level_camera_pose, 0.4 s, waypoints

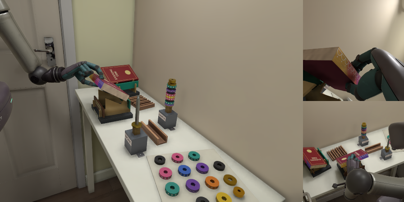R -198 255 748, 87 46 -17, 49 -85 21, 20, tips 14 28 124, 24 63 125, 6 64 125, -10 43 56, -22 41 51. Camera 414, 3 40 91, 100 -8 0
R450564437587546483549415521020t500500500i500500500m500500500r500500500l500500500

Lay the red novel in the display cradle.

R450565437587546483548415520006t504531487i497483493m499484493
